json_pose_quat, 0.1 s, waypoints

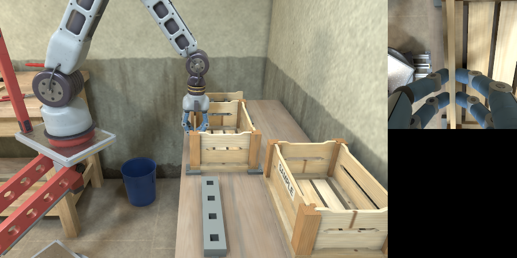R 547 -376 66, -2 4 -100, 57 -82 -4, 3, tips 18 -9 146, 18 10 146, -18 9 146, -18 -9 146. Base. Camera -168 -869 522, 73 51 -46, 57 -82 -1
{"arm": {"position": [0.547, -0.376, 0.066], "rotation": [0.022, -0.954, -0.298, 0.003], "gripper": 0.003, "thumb": [0.018, -0.009, 0.146], "index": [0.018, 0.010, 0.146], "middle": [-0.018, 0.009, 0.146], "ring": [-0.018, -0.009, 0.146]}, "base": [0.000, 0.000, 0.000]}

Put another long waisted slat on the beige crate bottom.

{"arm": {"position": [0.547, -0.376, 0.065], "gripper": 0.004, "thumb": [0.018, -0.010, 0.146], "index": [0.018, 0.011, 0.146], "middle": [-0.018, 0.011, 0.146], "ring": [-0.018, -0.010, 0.146]}}
